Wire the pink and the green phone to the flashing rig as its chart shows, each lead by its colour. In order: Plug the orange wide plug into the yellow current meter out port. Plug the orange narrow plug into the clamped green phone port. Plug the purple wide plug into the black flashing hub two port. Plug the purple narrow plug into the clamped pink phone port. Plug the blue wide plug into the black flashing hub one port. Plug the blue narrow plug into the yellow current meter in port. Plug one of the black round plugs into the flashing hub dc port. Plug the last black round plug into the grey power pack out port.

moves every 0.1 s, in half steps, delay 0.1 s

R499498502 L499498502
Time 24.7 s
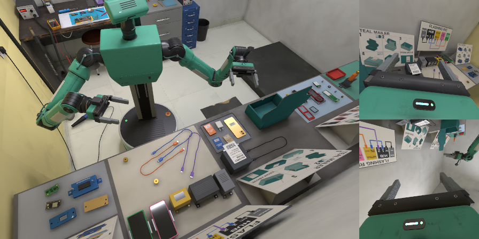C555 R446659371598507484515514598110e327718402 L585665416499513401400493500110e574741511

R499494502 L499492502
R496482503e500486500 L496482503e500484500
R496468503e499470502 L496468503e498470499
R496454503e500458500 L496454503e501456498
R498446504e504452496 L498444504e508448497
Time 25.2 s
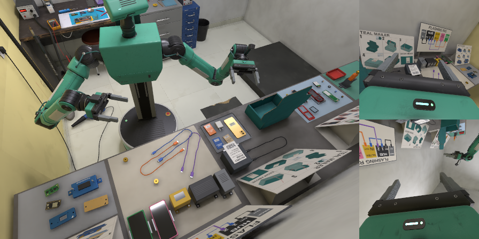C555 R446654371598507484515514598110e327714402 L585661416499513401400493500110e574737511

R499446502e504452496 L499444502e507448499
R499450502e504454497 L499450502e503452499
R497456501e500458500 L497456501e500458500
R496458503e499460502 L496460503e497460501
R496456503e500460500 L496456503e500458500
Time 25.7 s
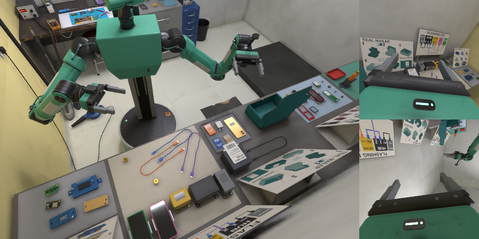C555 R446641371598507484515514598110e327702401 L585648416499513401400492500110e575724510

R498454504e503458499 L498454504e501456498
R499456502e503458499 L499456502e501456498
R499464502e498462504 L499464502e495464502
R497476501e496474507 L497476501e490474502
L496488503
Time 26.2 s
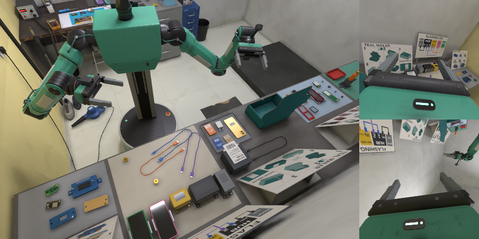C555 R447631371598507484515514598110e327691401 L585637416499513401400492500110e574714510

hold
hold
hold
R498498504
B502500501
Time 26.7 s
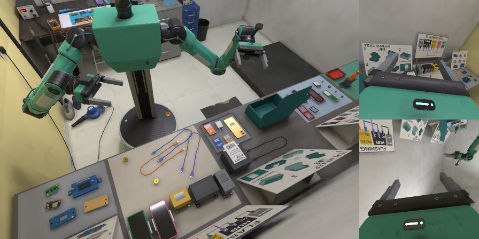C555 R446631371598507484515514598110e327689402 L585637416499513401400492500110e573712511

B510500505
B523501512
B536502519
B546503523
B552503526
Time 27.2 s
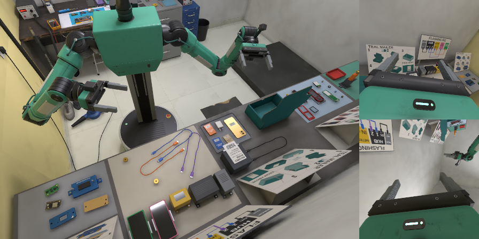C555 R455631361599507488511514598110e333689390 L591637412503513401400493496110e576712507

B554503527
B551502526
B544502523
B533502518
B521501511
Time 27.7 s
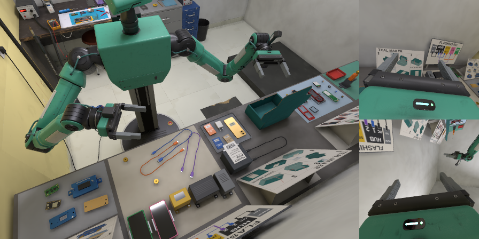C555 R476631338600507497502514599110e351689355 L607637401512513402401492487110e582712494

hold
hold
hold
hold
hold
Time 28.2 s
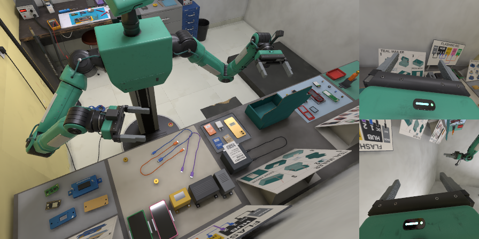C555 R478630337600507498501514599110e355689348 L609636401513513402401493486110e584712492

hold
hold
hold
L496498503
R500496504504498497500
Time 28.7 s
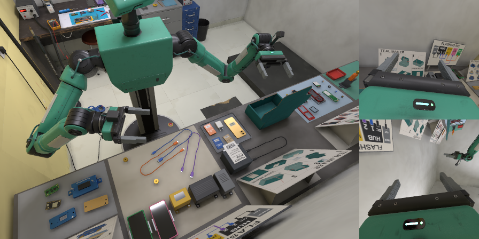C555 R478631336600507498501514599110e355689348 L609637400513513402401493486110e584712492

R502492510507496495500e503502499
R505484518514492489500e501498498
R506474528523488485500e501498498
R508466533530486479500e505500498
R509458536539482475500e505502498
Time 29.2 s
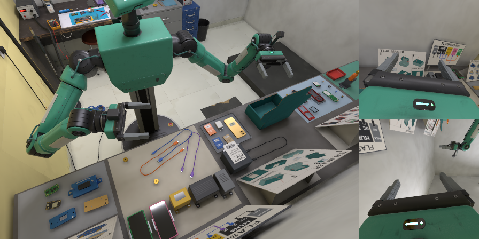C555 R480627340600498505495501600110e356689348 L609637400513513402401493486110e584712492

R505450534548480470500e508502497
R502444528556478468500e508502497
R497440519565476468500e510502498
R496440504574476468500e511502496
R493444488581478467500e511504496
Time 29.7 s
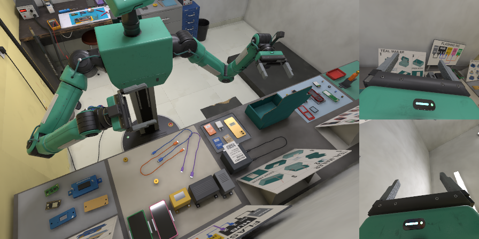C555 R481613346593465515470456584110e357689348 L609637400513513402401492486110e584712492

R492454467590480467500e513506497
R494470445597482470500
R498494428603484473500
R502520414607488477500e513506497
R510550409610492481500e513506497
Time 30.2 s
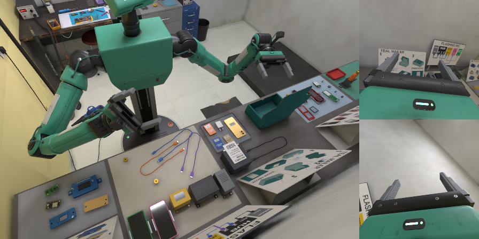C555 R481606333579440485442420517110e359688346 L609637400513513402401493486110e584712492

R515582407612496486500
R518612415611500493500
R517638430610506499500e507496495
R512658453606510506500e505494494
R504668475603514513500e508494493
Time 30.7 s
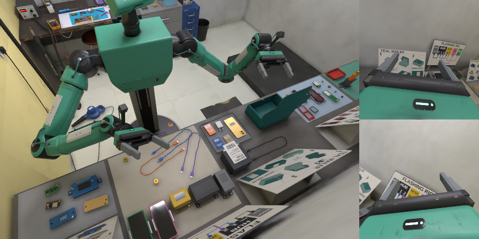C555 R486634311575476438436448443110e362689346 L609637400513513402401492486110e584712492

R496674498596516518500e510494494
R487668518587518523500e508494493
R476660535581520527500e510496494
R467642548573518529500e509496496
R461622556563516531500e509496496
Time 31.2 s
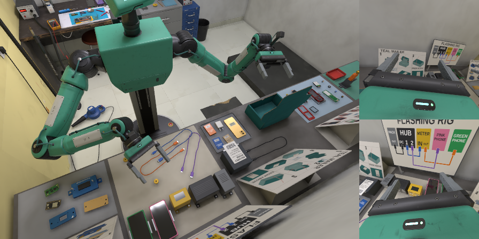C555 R483679314561545435430491429110e363689345 L609637400513513402401492486110e584712492

R455604558552516530500e507496495
R456584556543514530500e507498495
R459564551536510527500e508498497
R466546541527508522500e506498496
R471532530519506516500e504498497
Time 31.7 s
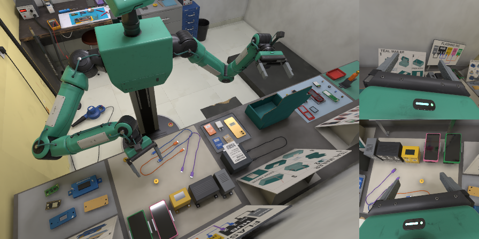C555 R473703328537581455423501436110e365688344 L609637400513513402401492486110e584712492

R480518522513504511500
R488508510506502505500
hold
hold
R499498502
hold
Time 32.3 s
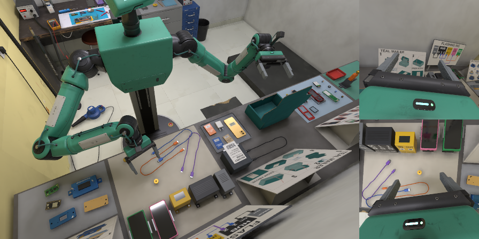C555 R470707331530587461421500439110e365688344 L609637400513513402401492486110e584712492

hold
hold
R495496502
hold
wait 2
R502518496500500500460
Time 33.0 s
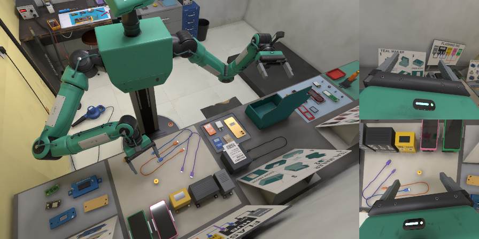C555 R469706331530587461421500438110e365688344 L609637400513513402401492486110e584712492

R505538494500500500460
R507552490500500500460
R508558488500500500463
R506554487
R504542491
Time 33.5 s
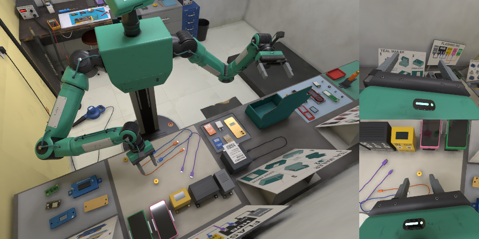C555 R471717329530587461421500439044e365693346 L609637400513513402401492486110e584712492

R502524496
hold
hold
hold
hold
R501516498
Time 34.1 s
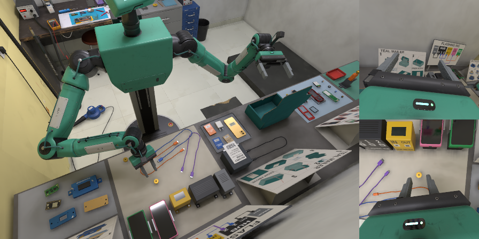C555 R472723328530587461421500438039e365695348 L609637400513513402401492486110e584712492

R505536498501500498500
R508552497e504516511
R508558497e504518511
R507554499e506518510
R505542498
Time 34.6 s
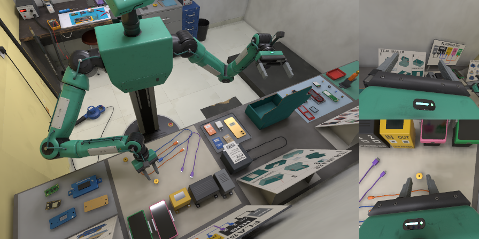C555 R474733327531587461421500438039e365699350 L609637400513513402401492486110e584712492

R503522499
hold
hold
R497498501
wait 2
R503518495500502500497
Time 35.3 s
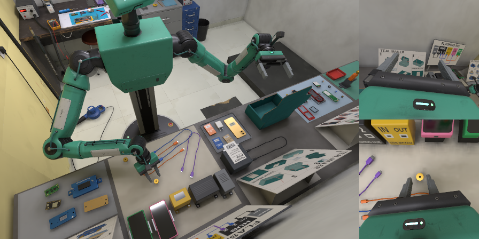C555 R475739326531587461421500438039e366701351 L609637400513513402401492486110e584712492

R506536487
R505538489
R502528496
R499516502
hold
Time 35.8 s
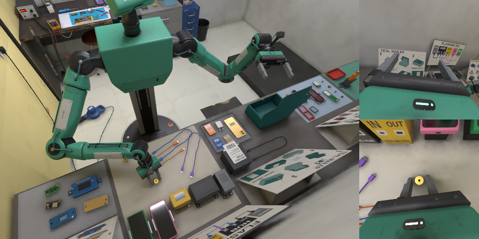C555 R477746324530587461421500439036e367704353 L609637400513513402401492486110e584712492

hold
R498498499498500499464
hold
hold
hold
